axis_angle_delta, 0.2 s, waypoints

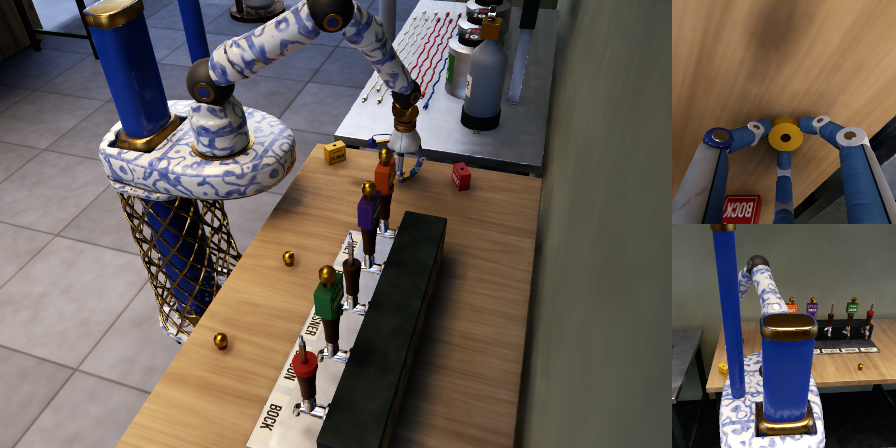R 481 231 18, 1 1 -100, -1 100 1, 37, tips 0 -24 148, 24 14 147, -23 13 147. Base. Camera 766 -1020 941, -28 70 -66, 94 34 -4

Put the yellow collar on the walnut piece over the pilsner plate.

position: 0.0 0.0 0.0; gripper: 2.2; thumb: 0.0 0.5 -0.2; index: -0.5 -0.3 -0.2; middle: 0.6 -0.4 -0.3
